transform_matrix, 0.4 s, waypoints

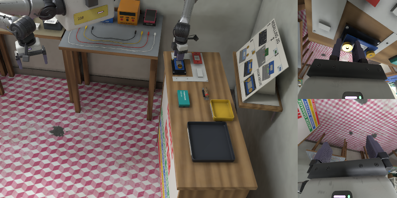R 416 -445 299, 4 2 -100, -24 -97 -3, 94. L 472 340 55, 0 0 -100, 96 -29 0, 32. Base. Camera 1622 -723 1262, -56 43 -71, 56 83 5
right matrix: 0.971 -0.236 0.036 0.416 -0.237 -0.971 0.021 -0.445 0.030 -0.029 -0.999 0.299; gripper: 0.094
left matrix: 0.293 0.956 0.000 0.472 0.956 -0.293 -0.003 0.340 -0.003 0.000 -1.000 0.055; gripper: 0.032
base: 0.000 0.000 0.000

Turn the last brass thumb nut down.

left matrix: -0.139 0.990 -0.005 0.472 0.990 0.139 0.002 0.340 0.003 -0.004 -1.000 0.056; gripper: 0.015
